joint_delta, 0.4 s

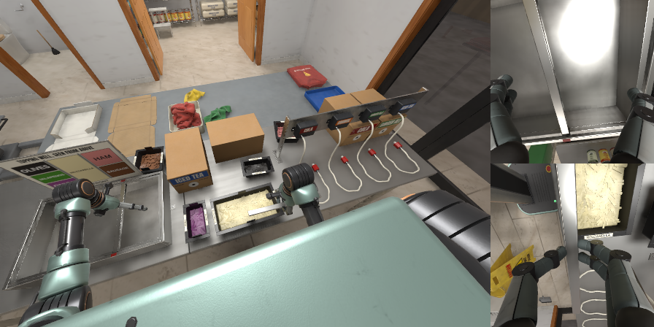R joints -20 3 131 2 -111 7, 295 -244 1031, 0 0 -100, 100 -8 0, 14, tips 0 -16 144, 12 15 145, -12 15 145. L joints 13 26 83 27 -92 73, 496 407 988, 7 -1 -100, -24 -97 0, 126, tips 0 90 135, 12 -90 136, -12 -90 136. Torso joints 940. Base. Camera 120 -21 1689, 53 -18 -83, -31 -95 0

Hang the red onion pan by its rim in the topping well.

R503595528599477741486t500519491i500483493m500485494 L419481626518509404500t500502499i500499499m500499499 B500500500
